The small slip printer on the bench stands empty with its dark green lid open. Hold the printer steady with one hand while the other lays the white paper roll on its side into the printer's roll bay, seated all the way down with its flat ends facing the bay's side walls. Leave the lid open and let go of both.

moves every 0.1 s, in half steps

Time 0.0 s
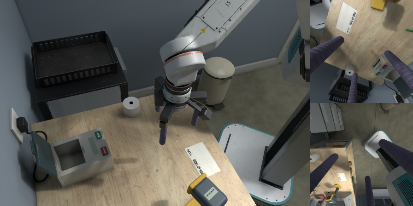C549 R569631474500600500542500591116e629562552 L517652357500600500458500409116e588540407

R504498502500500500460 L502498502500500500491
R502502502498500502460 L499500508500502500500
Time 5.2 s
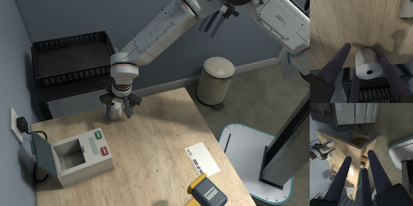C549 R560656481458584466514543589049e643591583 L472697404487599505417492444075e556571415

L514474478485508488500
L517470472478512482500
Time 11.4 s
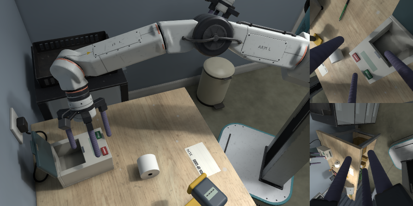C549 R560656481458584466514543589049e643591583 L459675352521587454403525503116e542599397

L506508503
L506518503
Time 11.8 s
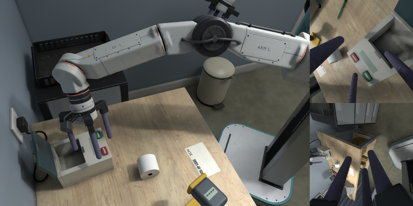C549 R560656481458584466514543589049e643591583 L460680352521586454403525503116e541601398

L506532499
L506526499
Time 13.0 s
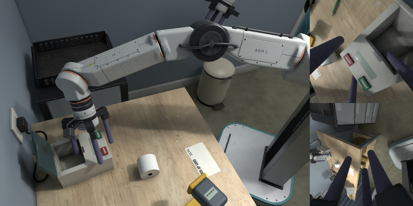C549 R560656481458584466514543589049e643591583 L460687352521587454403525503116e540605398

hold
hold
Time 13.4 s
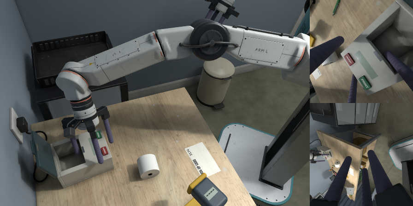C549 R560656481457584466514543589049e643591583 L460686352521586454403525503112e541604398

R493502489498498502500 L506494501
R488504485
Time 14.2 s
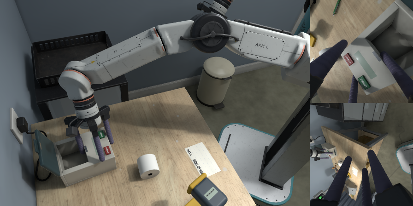C549 R549660469453579461508547588049e632594577 L462686353521586454403525504096e542601402

R469510461495498509500 L546484533500506500500e517448540
R469510459495496511500 L553486538500506502500e526442549
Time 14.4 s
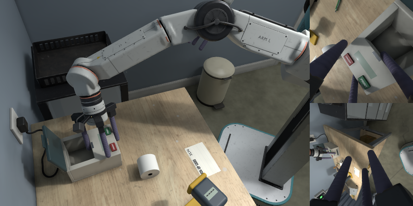C549 R545661464451577460506549587049e628595574 L468686357520587454404526507096e544594407

R469510459495496511500 L557480542500506502500
R469510459493498509500 L561480543498508502500
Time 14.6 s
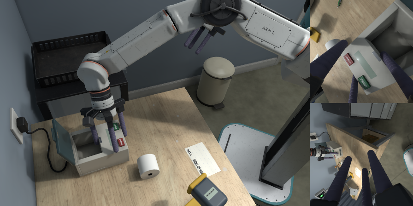C549 R542663460449575458503551586049e624597571 L474684362519587454404526510095e547587413

R467510459493498509500 L561488543498508502500
R469510459495496509500 L563490543500508502500
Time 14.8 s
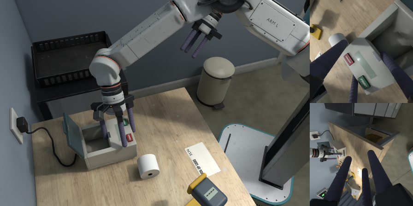C549 R538664455447572455500553585049e620599569 L480685366517586452404526513095e552581419

R471508461495496509500 L561490541500506502500
R474506465495498509500e471532479 L559490542500506502500
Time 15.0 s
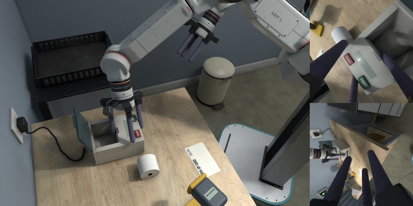C549 R534665450446570453498554584049e616601565 L487684370515587452404525515095e556576424

R477506472497498508500 L552494536500506500500
R481506476497498506500 L544496531500506500500
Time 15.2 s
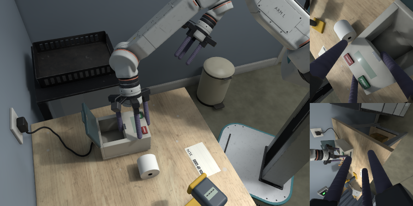C549 R531666447445568452495555584049e613604563 L492685374515586452405526518095e560572428

R486504479496498504500 L533498522500504502500
R490502483496500504500 L522498516e508502521
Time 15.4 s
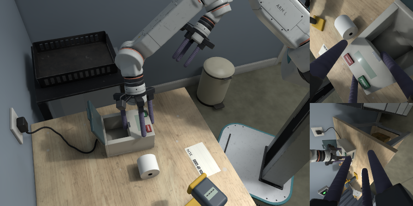C549 R529667445444567451494556583049e611606561 L495685376514587452405526519095e562571430

R493500489498500504500 L511500509e500510514
R497500492 L505498506e496510504
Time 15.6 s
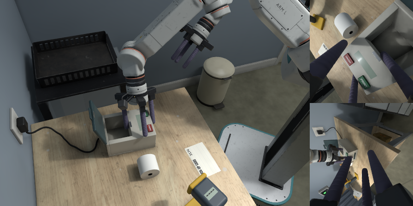C549 R528667444444566451493556583049e610606560 L496686376513586452405525519095e563571432

R500500496 L504496504
hold
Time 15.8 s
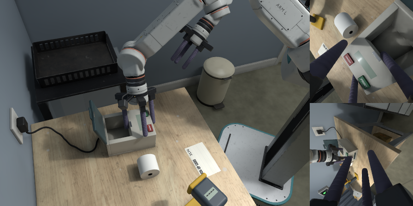C549 R528667443444566451493556583049e610607560 L496686377513586452405525519095e563571432

hold
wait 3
R504496504
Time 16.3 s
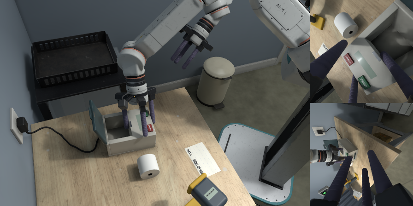C549 R528667443443566451493556583049e610607560 L496686377513586452405525519095e563571432

hold
hold
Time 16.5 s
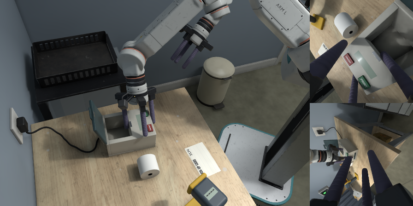C549 R528667444443566451493556583049e610607560 L496686377513586452405525519095e563571432

hold
R502498498 L504500500500502500520
R497500494498500502500
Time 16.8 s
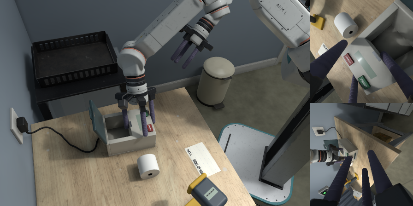C549 R528667443443566451493556582049e610607560 L496686377513586451405525519095e563571432

R493502489 L504498500
R490504485498498502500 L502496500
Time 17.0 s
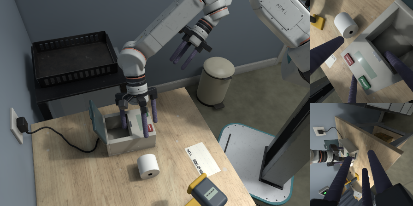C549 R526668442443565450493557582049e609608559 L496686377513586451405525519116e563571432

R486504479496498504500 L502486502
R481506478497498506500 L502474500
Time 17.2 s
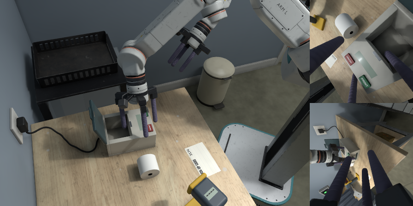C549 R524669439442564449491558581049e608609557 L496685377513586451405525519116e563571432

R479506474497498506500 L504460496502498504500
R476506468495498507500 L503448492505496508500
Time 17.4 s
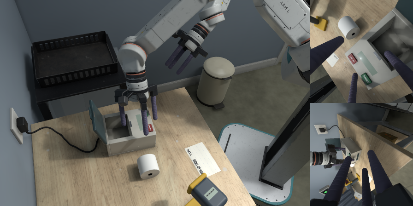C549 R521670436441562447489558580049e606611555 L496680376512587453405523519116e565568431

R472508465495498509500e479538472 L504444481508494513500
R467508461495498509500e478538468 L503446473510492519500
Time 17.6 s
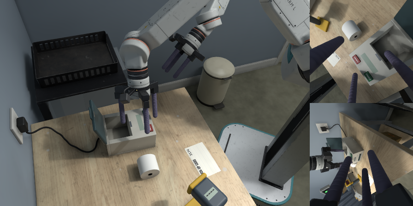C549 R518671432440559446487559579049e604615552 L496674373508589456403517517116e568563429

R467510461495496509500 L504460467515490523500
R467508461495496509500 L504474461517488526500
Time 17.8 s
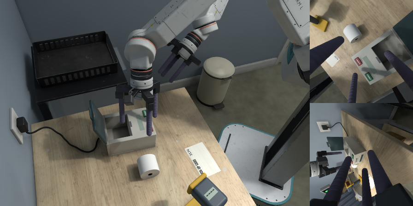C549 R514672428439556444484560578049e601618548 L496670369501592461401507514116e571558425

R465508462493498509500 L501482458517486528500
R465510462493498509500 L501490460518486530500
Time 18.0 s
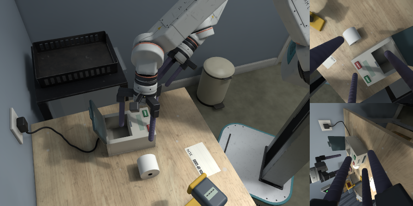C549 R510674423438553442481562576049e599621544 L496669365493594468400495508116e574553419

R467510461495498509500e484540462 L501494460518488530500e514466444
R467508461495498509500e486540461 L501496460518488530500e513468438
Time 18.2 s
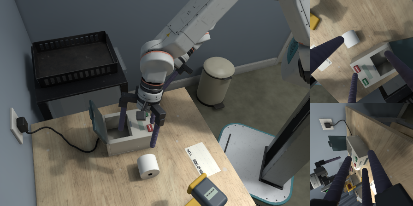C549 R506675418437550440478563575049e597625540 L495669360483595473401483503116e577549412

R470508465495498509500 L501502460517488528500e514474426
R474508469495498509500 L503508457517486528500e514480414
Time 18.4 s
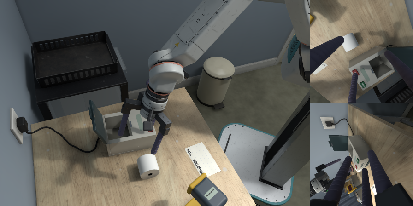C549 R502676415437547439476563574049e596628536 L495670355474594479404473497116e579545404

R477506472495498507500 L503516457518486530500
R481504476497498506500 L501526460516488530500
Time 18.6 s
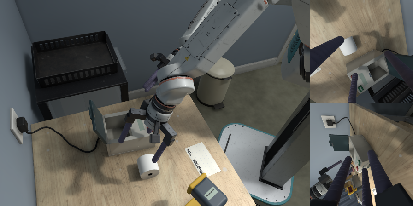C549 R499677412436545438474564572049e595631532 L495672351464592483408463490116e581543393

R486502481 L502530464513490527500
R488502487498500504500 L503530472512492521500
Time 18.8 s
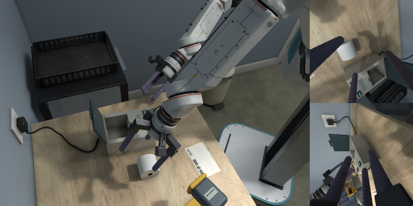C549 R497677409436544437473563572049e594632530 L495676347457589486412455484116e582543381

R493502491 L502524480510494515500
R495500494496498502500 L503514488505494511500
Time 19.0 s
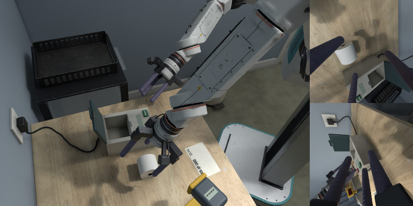C549 R496678408436543437472564572049e594633528 L495679344453587489415451481116e584545371

R498498498 L502504496
hold
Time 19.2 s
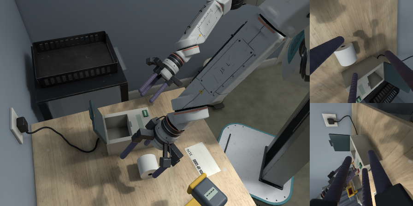C549 R496678408436542436471564571049e594634528 L495679344451587488416450480116e584545368

hold
hold
